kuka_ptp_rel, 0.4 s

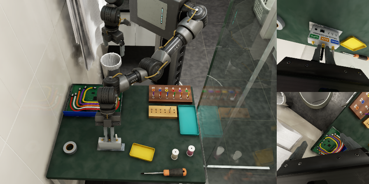R joints 142 -8 -129 101 -35 43 -158, 456 13 236, 0 0 -100, 0 100 0, 110. L joints 66 -1 -22 38 45 -82 10, 798 305 90, 39 34 -85, -67 74 -1, 15. Torso joints 656. Camera 1111 763 1077, -47 -42 -77, -66 75 0

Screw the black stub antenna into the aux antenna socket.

R: PTP_REL {A1 -0.04, A2 -0.17, A3 0.00, A4 -0.22, A5 -0.03, A6 0.14, A7 0.00}
L: PTP_REL {A1 9.70, A2 -3.87, A3 -1.02, A4 -23.46, A5 -12.62, A6 5.81, A7 27.34}
